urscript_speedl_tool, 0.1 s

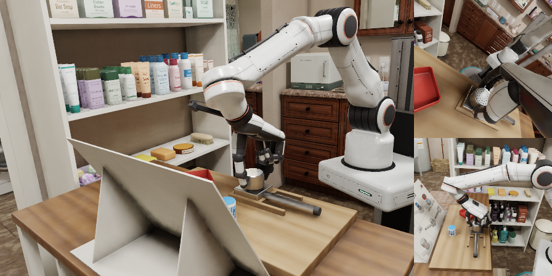R 103 359 843, -1 100 0, 70 1 72, 55, tips 22 26 177, 33 103 178, 9 102 178, -14 57 94, -31 55 85. Base. Camera 446, -2 28 96, 100 6 0

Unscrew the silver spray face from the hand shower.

speedl(in_tool([0.000, 0.000, 0.000, 0.00, 0.00, 0.00]), a=5)
rq_move(183)
set_thumb([0.009, 0.108, -0.011])
set_index([0.001, -0.049, 0.001])
set_middle([0.000, -0.049, -0.009])
set_ring([0.001, -0.005, -0.021])
set_little([0.006, 0.012, -0.025])
set_base([0.000, 0.000, 0.00])
